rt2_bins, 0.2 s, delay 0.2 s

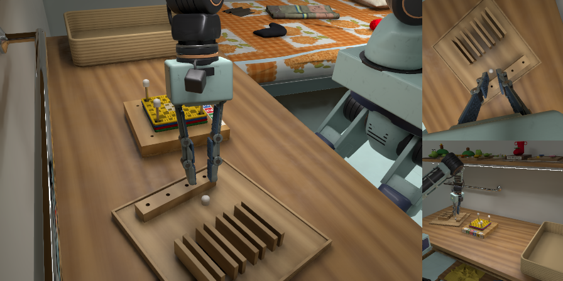R 555 75 77, 7 25 -97, 98 -22 1, 24. Camera 763 489 459, -39 -72 -57, -89 46 3

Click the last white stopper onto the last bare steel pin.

0 128 129 128 128 128 129 211
